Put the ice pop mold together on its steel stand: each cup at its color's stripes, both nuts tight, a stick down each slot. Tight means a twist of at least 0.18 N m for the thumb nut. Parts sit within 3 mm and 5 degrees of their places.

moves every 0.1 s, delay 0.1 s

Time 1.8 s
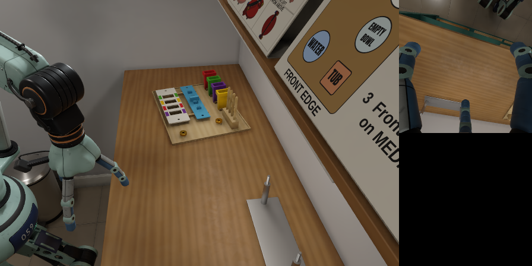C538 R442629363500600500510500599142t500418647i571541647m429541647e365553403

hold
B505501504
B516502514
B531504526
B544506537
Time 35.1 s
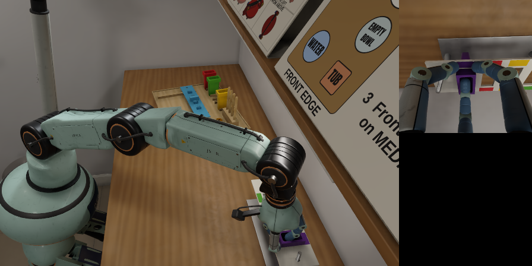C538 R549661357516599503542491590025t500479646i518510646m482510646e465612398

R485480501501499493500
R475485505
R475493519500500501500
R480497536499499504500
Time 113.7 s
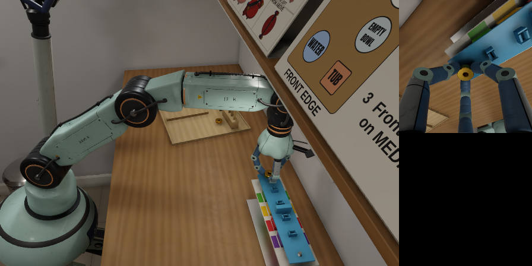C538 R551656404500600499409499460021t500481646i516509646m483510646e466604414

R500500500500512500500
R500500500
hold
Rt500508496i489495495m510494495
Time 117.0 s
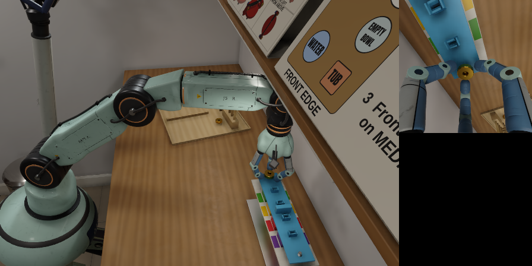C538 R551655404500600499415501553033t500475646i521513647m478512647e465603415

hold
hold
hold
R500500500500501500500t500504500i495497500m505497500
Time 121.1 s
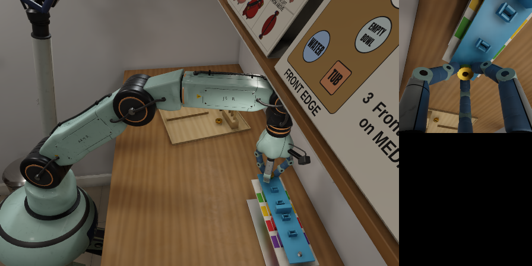C538 R551656404500600500402500480023t500480647i516511647m482509647e465603414

R500500500500443500500t500495500i504502500m497503500
R500500500500442500500
R500500500500441501500t500498500i503501500m498502500
R500500500500441501500
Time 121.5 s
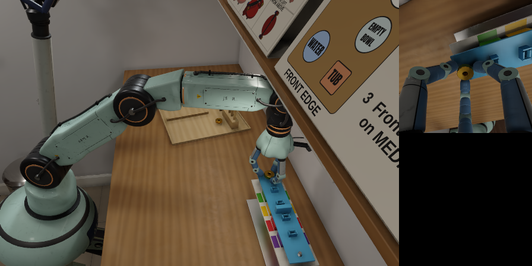C538 R551656404500600500450500413031t500476647i520512647m479512647e466603414

R500500500500441500500
R500500500501442500500
R500500500501441500500
R501501500500441500500
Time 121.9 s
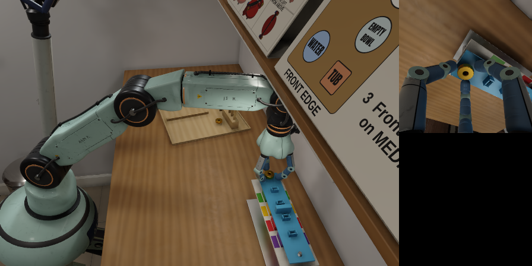C538 R551656404499600500537500407033t500475647i521513647m478512647e466604414

R500500500500442500500
R500500500500442500500t500499500
R500500500500441500500
R500500500500441500500
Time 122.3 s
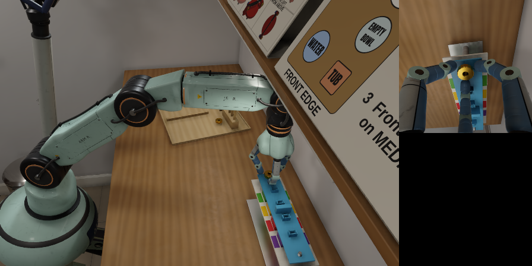C538 R551656404500600499595500469033t500475647i521513647m478512647e466603415

R500500500500441501500
R500500500500441501500
R500500500500442500500
R500500500500442500500
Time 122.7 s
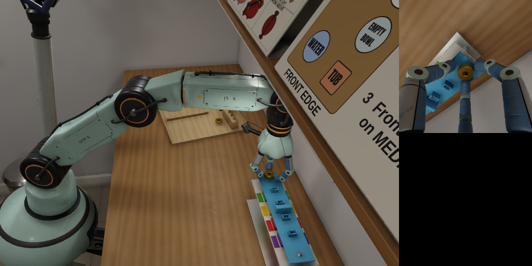C538 R551656404500600499583501555034t500475647i521513647m478512647e466603415

R500500500500441500500
R500500500500442501500
R500500500500441501500
R500500500501441500500
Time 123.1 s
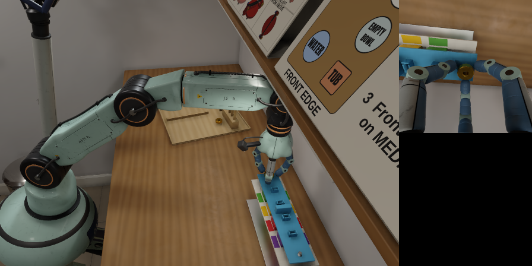C538 R551656404500600499509501600034t500475647i521513647m478512647e466604415

R500500500501442500500
R500500500500441500500
R500500500500442500500
R500500500500446500500
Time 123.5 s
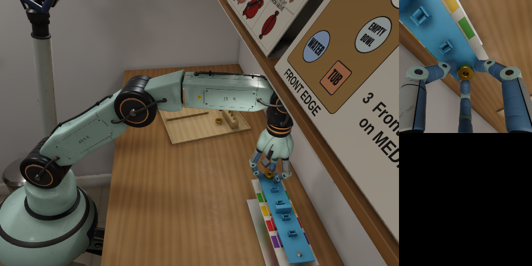C538 R551656404500600499436500577034t500475647i521513647m478512647e466604414

R500500500500466500500
R500500500500488500500
hold
hold
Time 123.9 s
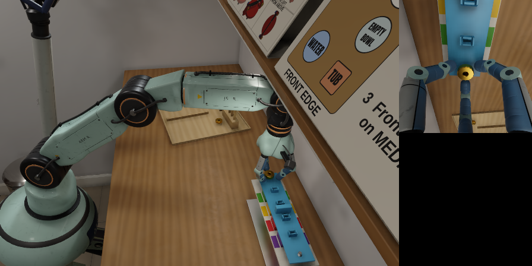C538 R551656404500600499406500534034t500475647i521513647m478512647e466604415

R500500500500502500500t500505500i495497500m506497500
hold
R500500500500502499500t500505500
R500500500500507499500t500505500i495497500m502499499
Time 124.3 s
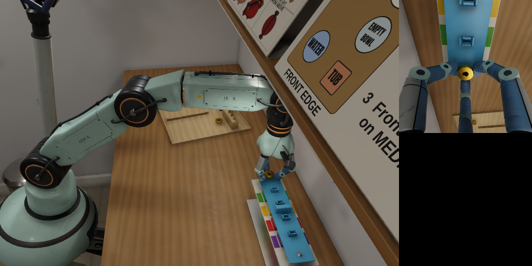C538 R551656404500600499407500536026t500479647i518511647m482511648e465603415

R500500500500526500500t500505500i499499499
R500500500500547500500t500503498i495497497m506496497
R500500500500556500500t500507496i489495494m512492494
R500500500501558500500t500510495i484492492m516489492
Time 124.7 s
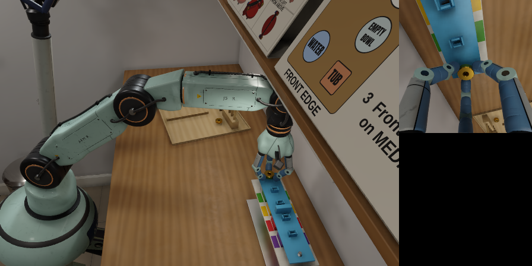C538 R551656404500600499428501569025t500480647i518510647m482511647e465603415

R500500500501559500500t500511495
R500500500500558500500
R500500500500559500500
R500499500500558500500i484494493m513490493
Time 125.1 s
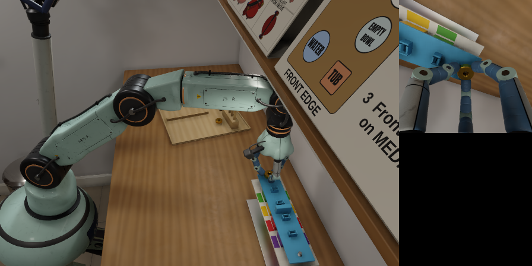C538 R551656404500600500508500600022t500481646i518509646m484510647e465603414

R500499500500559501500
R500500500500558500500
R500500500500558500500
R500500500500558500500
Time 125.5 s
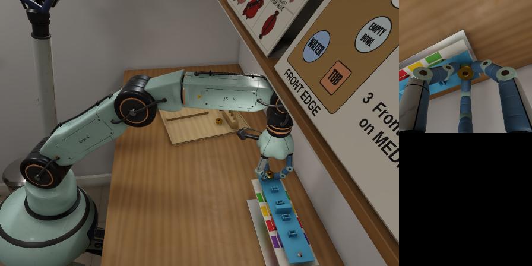C538 R551656404500600499588500547022t500481646i518509647m484510647e466603415

R500500500500558500500
R500500500500558500500
R500500500500558500500i484495492
R500500500500559500500
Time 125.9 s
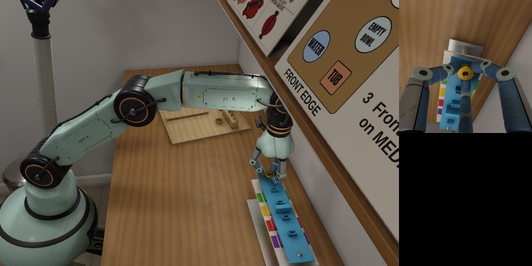C538 R551656404500600499596500472022t500481646i517509647m484510647e466603414

R500500500500559500500
R500500500500558500500
R500500500500558499500
R500500500500559499500
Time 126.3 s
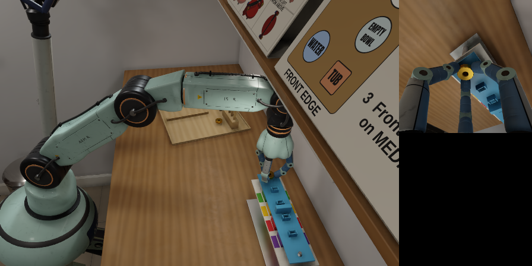C538 R551656404500600500528500404022t500481646i517509646m484510647e465603414

R500499500500558500500
R500499500500558500500
R500500500500559500500
R500500500500558500500
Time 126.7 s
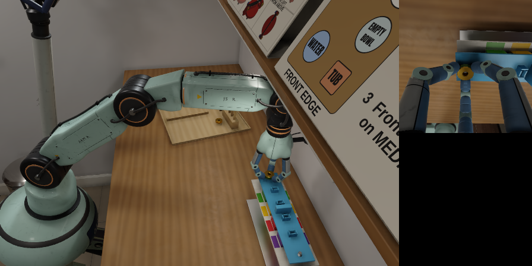C538 R551656404500600500453500412022t500481646i517509646m484510647e465603414

R500500500500558500500
R500499500500554500500
R500499500500534500500
hold
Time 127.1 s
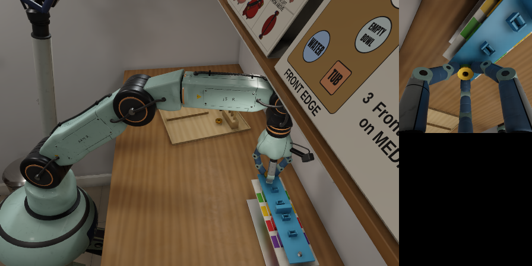C538 R551656404500600500401500485022t500481646i517509646m483510647e465603414

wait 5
Ri485495493
hold
R500499500
hold
Rt500508496i489496495m511493494
Rt500503499i496499499m504497499
Rt500499500i501501500m499500500
R500499500t500497500i502502500m497501500
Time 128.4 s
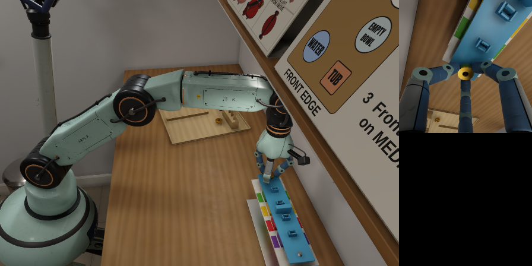C538 R551656404500600500401500489023t500480646i517510647m483510647e465603414

Rt500495500i504502500m496502500
Rt500493500i506503500m493504499
Rt500496500i504502500m495503499
Rt500498500m497502499
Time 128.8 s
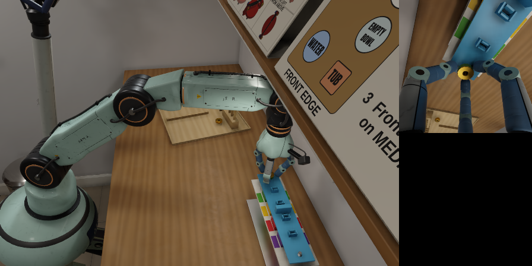C538 R551656404500600500401500489032t500475647i521512647m479512647e465603414

R500500500500501499500
R500498500500501492500
R499495500501496484500
R496492500498479479500m501500500
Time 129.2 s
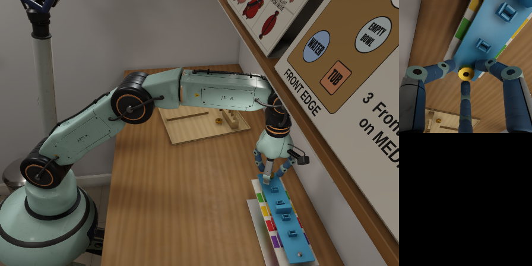C538 R552655404508600500401508489038t500473647i523513647m476514646e458595415

R495492499494461477500
R491494499490453485500
R486496498486451494500
R480498498484451500500
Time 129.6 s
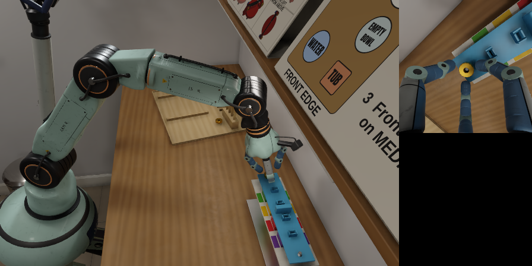C538 R549652404532595503428526435037t500473647i523513647m477514646e443582417

R475499500484454504500
R480503517488464504500
R488507537493474503500
R490510552493474503500
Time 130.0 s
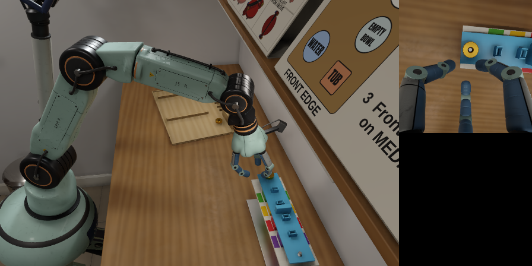C538 R540653409527596502480508402037t500473647i523513647m477514646e438579420

R487511558492469503500
R484512562491464504500
R484511561492462504500
R483512561492459505500
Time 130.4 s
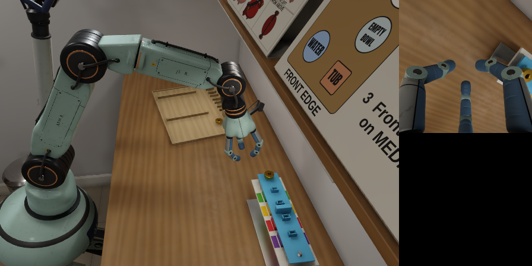C538 R534658434521598501528495404037t500473647i523513647m477514646e437579426

R481512561492456505500
R481512560494456505500
R481512560495456505500
R484512560495458504500
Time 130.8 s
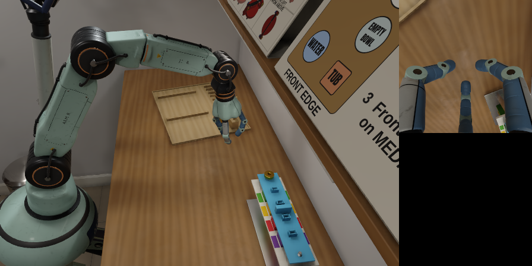C538 R526663462513599501582489444037t500473647i523513647m477514646e439581434

R486512561496459505500
R491512563497461505500
R497512561498465504500
R502514555499472503500
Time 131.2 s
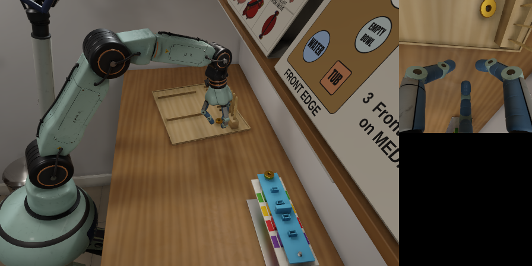C538 R521668485507600500600493495037t500473647i523513647m477514646e444586443

R505515547500479502500
R504516531501488501500
R502516516
R501511506
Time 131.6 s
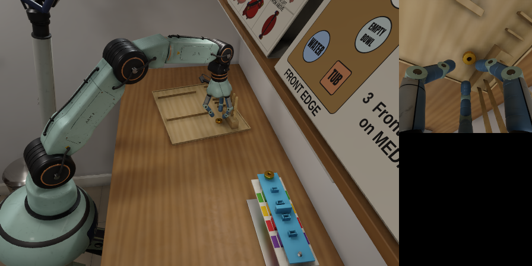C538 R522675506503600500596497528037t500473647i523513647m477514646e452598456

hold
hold
R500499500500500500500
hold
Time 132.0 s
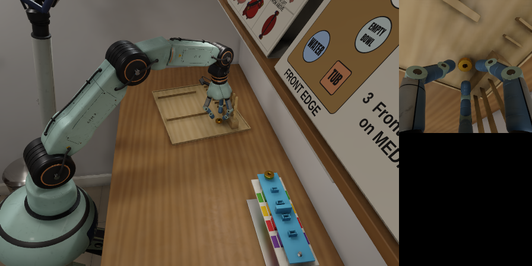C538 R523677507504600500596497528037t500473647i523513647m477514646e452598456

hold
hold
hold
R499508499
R498515498
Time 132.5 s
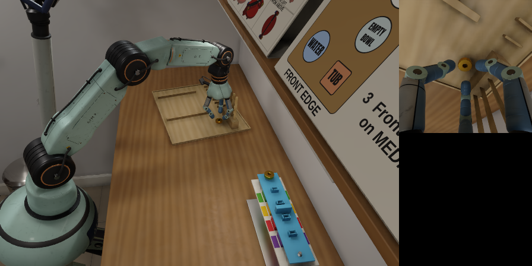C538 R522678507503600500596497528037t500473647i523513647m477514646e452598456

R498516498
R499513499
R500507500
hold
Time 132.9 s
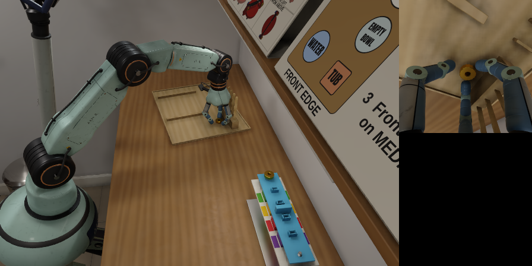C538 R522684506503600500596497528037t500473647i523513647m477514646e452599456

hold
Rt500505500i495497500m504497500
hold
Rt500505500
Rt500505500i495497500m504498500
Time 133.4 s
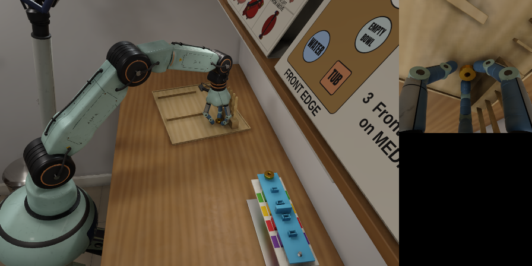C538 R522684506503600500596497528029t500478647i519511647m480511646e452599456

Rt500505500i497499500m504498500
Rt500505500i499500499m499500500
Rt500505500i500500499m499500500
Rt500502499i494497498m505497498
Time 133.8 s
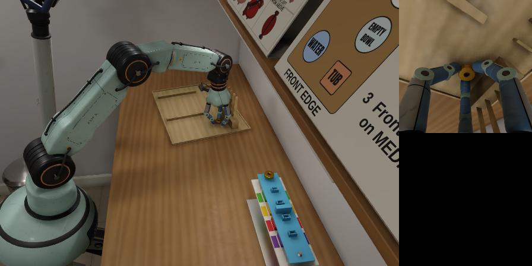C538 R522684506503600500596497528025t500483647i519511647m480511647e452599456

Rt500504497i490494496m511494496
Rt500507496i486492494m515492494
Rt500508496m513494494
hold
